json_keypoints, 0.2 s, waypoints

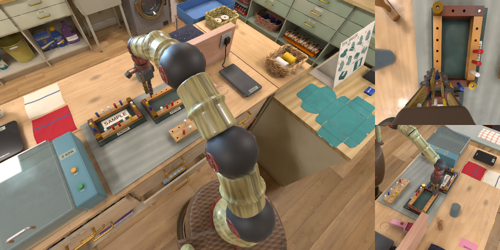R 731 235 94, 0 0 -100, -90 -43 0, 10. Camera 46 180 841, 49 -12 -86, -22 -97 0
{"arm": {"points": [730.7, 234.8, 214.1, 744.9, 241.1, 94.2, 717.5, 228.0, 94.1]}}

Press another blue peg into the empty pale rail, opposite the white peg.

{"arm": {"points": [730.5, 234.9, 211.2, 740.1, 239.1, 91.3, 722.0, 230.5, 91.2]}}
